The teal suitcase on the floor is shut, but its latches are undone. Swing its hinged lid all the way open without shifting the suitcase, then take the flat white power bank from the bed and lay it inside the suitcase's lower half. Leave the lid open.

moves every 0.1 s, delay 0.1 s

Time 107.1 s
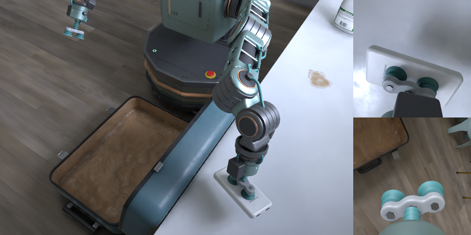C549 R404654467469577444443438446040e432564556 L534663330494594467442523578000e544623421

L488475516499501500500
L481471528500501500500e506466512
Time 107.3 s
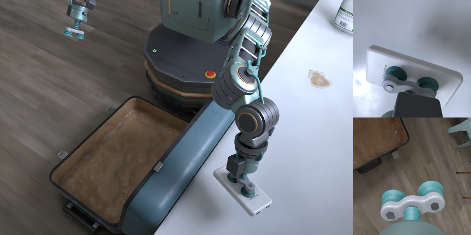C549 R404654467469577444443438446040e432564556 L533660331494594466442525578000e543621422

L476476537500501499500e528456512
L472481542500502499500e541455514
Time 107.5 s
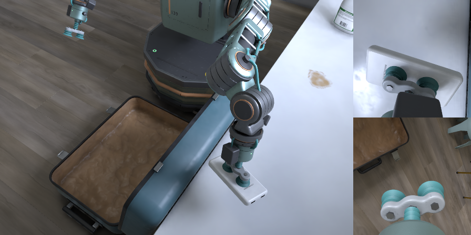C549 R404654467469577444443438446040e432564556 L529654337494594466442524578000e544614424

L469486545499503499500e537460516
L469492547499503500500e526466516
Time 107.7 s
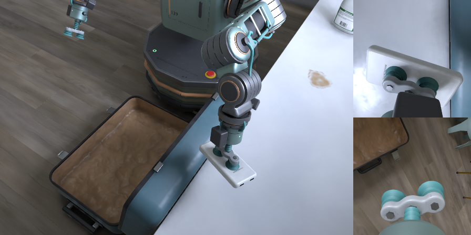C549 R404654467469577444443438446040e432564556 L523650345494594466444525579000e553605428

L469497546499502501500e518472517
L469501546498502501500e514479514
